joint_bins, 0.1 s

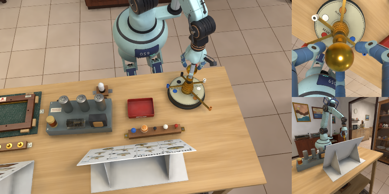R joints -17 8 112 -3 51 108, 388 117 211, 0 0 -100, 1 -100 0, 57, tips 0 -36 146, 32 18 146, -32 18 147. Torso joints 257. Base. Camera 1021 -271 1128, -51 14 -85, 26 96 0

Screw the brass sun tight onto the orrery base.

128 128 128 128 128 88 104 128 128 128 129 129 129 128 128 128 128 128 128 128
